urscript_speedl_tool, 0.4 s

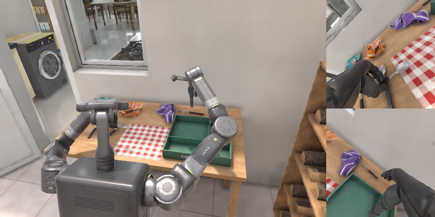R 125 634 1080, 0 100 0, 21 0 98, 96, tips 15 -12 123, 21 106 124, 4 106 125, -13 107 122, -28 104 102. L -350 794 1102, 0 100 0, -26 0 -97, 9, tips 15 -33 124, 21 -57 126, 4 -57 125, -13 -52 121, -28 -53 109. Base. Camera 1605, -3 53 85, 100 6 0

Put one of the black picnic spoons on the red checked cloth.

speedl(in_tool([-0.001, 0.000, 0.000, 0.00, 0.00, 0.00]), a=5) # right
rq_move(0) # right
set_thumb([0.000, 0.000, 0.000]) # right
set_index([0.000, 0.000, 0.000]) # right
set_middle([0.000, 0.000, 0.000]) # right
set_ring([0.000, 0.000, 0.000]) # right
set_little([0.000, 0.000, 0.000]) # right
speedl(in_tool([0.149, -0.012, -0.003, -0.01, -0.01, 0.06]), a=5) # left
rq_move(255) # left
set_thumb([0.000, 0.000, 0.000]) # left
set_index([0.000, 0.000, 0.000]) # left
set_middle([0.000, 0.000, 0.000]) # left
set_ring([0.000, 0.000, 0.000]) # left
set_little([0.000, 0.000, 0.000]) # left
set_base([0.000, 0.000, 0.000])
